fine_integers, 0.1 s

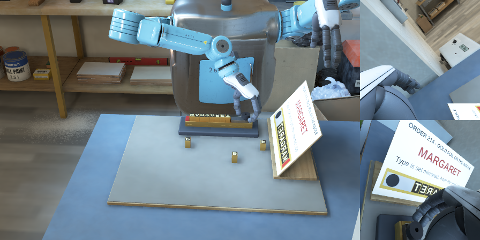R 447 10 70, 0 -1 -100, 76 65 0, 35, tips 15 22 124, 24 71 125, 6 72 126. L 627 149 347, 0 0 -100, -100 0 0, 96, tips 15 12 123, 21 -106 124, 4 -106 125. Camera 1634 -278 816, -84 6 -53, 9 100 -3
44711,999,7001,13123,28493,-64,3459,1493,2198,12433,2417,7147,12512,644,7167,12557,62716,14875,34743,22214,-22207,6,9600,1519,1197,12310,2118,-10565,12424,410,-10619,12530

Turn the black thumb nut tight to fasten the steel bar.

44755,1045,7008,7674,30504,-60,3490,1503,2108,12435,2413,7210,12557,660,7155,12566,62708,14927,34741,22218,-22202,-4,9600,1519,1197,12310,2118,-10565,12424,410,-10619,12530
